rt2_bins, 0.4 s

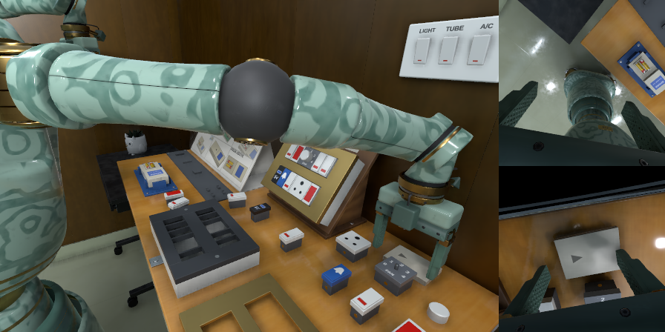R 384 -740 21, -1 -1 -100, -44 -90 1, 86. L 399 154 278, 0 0 -100, 0 -100 0, 110. Base. Camera -83 -686 350, 80 46 -38, 50 -87 0

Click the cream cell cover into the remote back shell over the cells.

0 128 128 128 128 128 128 97 128 128 128 128 128 128 0 128 128 128
